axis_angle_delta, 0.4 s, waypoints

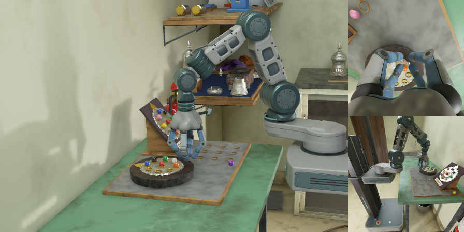R 508 115 91, 1 0 -100, -10 100 0, 26, tips 0 -23 157, 22 0 157, 0 23 158, -23 0 157. Base. Camera 13 1668 688, 32 -91 -27, -95 -31 -5

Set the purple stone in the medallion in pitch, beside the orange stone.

position: -12.1 -11.3 -2.6; rotation: -0.27 0.95 -0.17 0.3; gripper: 2.8; thumb: 0.0 -0.1 0.0; index: 0.2 0.0 0.1; middle: 0.0 0.1 0.0; ring: -0.1 0.0 0.0
base: 0.0 0.0 0.0
